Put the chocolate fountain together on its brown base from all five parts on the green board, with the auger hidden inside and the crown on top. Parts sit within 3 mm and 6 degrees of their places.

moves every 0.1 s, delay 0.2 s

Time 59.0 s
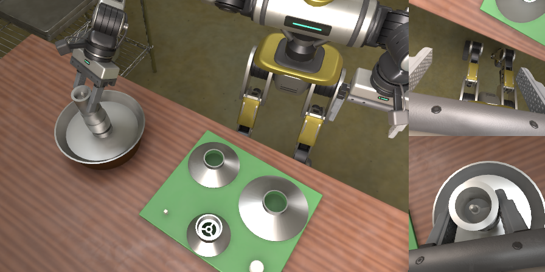C558 R420675386461581455425501566047e439644481 L576655360500600500406500534110e644620373

R504502504496500504500
R504504504496500504500
R503505504497500502500
R502505502498500501500
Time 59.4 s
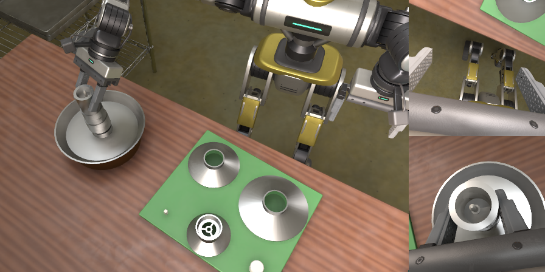C558 R422676387458577452425501566047e440647484 L576655360500600500406500534110e644620373

R502505501
hold
R500501500
hold
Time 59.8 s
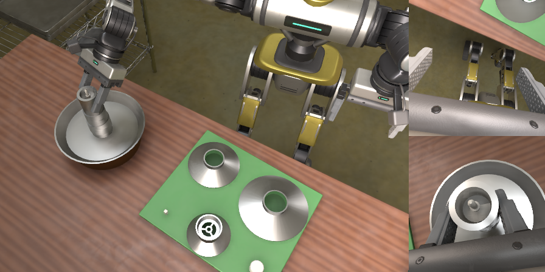C558 R422677388457575450425501566047e440649486 L577655360500600500406500534110e644620373

hold
R500502500500500500521
hold
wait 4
R501499501
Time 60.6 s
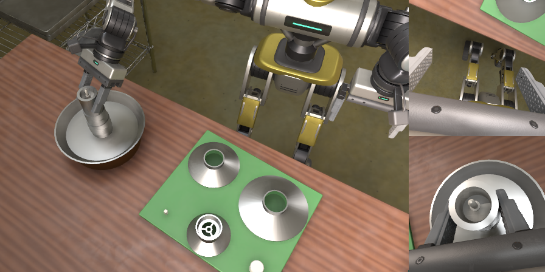C558 R422678388457575451425501566068e440649486 L577655360500600500406500534110e644620373

R506495506
R512491512
R519487519
R526485521
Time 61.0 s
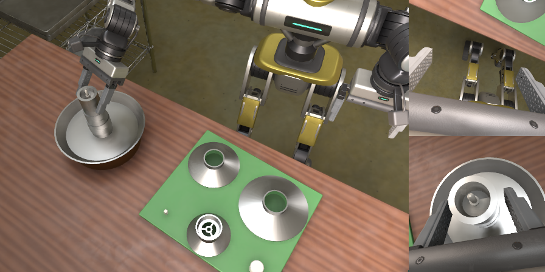C558 R426675392457575450425501566068e440651488 L576655360500600500406500534110e644620373

R534491510
R539500495501498499500
R543508482502495499500
R545511475502493499500e497471472
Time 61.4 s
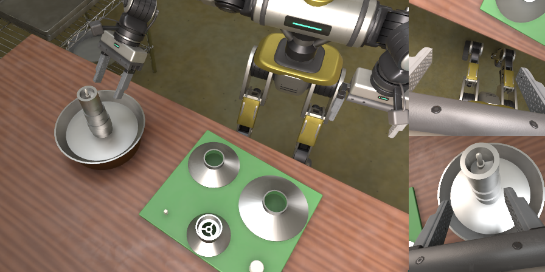C558 R438672395458576450424501566068e440650488 L577655360500600500406500534110e644620373

R547513473502491499500e499469467
R547512473502490499518e501471465
R547514473502489498500e504475461
R546513472502488499500e507477458
